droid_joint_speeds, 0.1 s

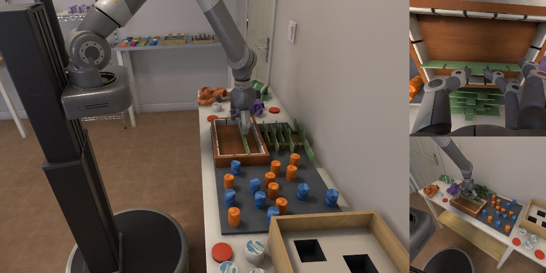R joints -16 45 -29 112 35 35 -129, 570 -64 909, 7 0 -100, 22 97 2, 25, tips 0 -26 175, 30 94 176, 0 22 178, -30 94 176. Torso joints 866. Camera 198 -930 1453, 20 82 -53, 97 -26 -4

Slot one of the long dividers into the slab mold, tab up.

[0.00, 0.00, 0.00, 0.00, 0.00, 0.00, 0.00, 0.81, 0.000, -0.027, 0.005, 0.000, 0.000, 0.000, 0.000, 0.035, 0.006, 0.000, 0.000, 0.000, 0.000]
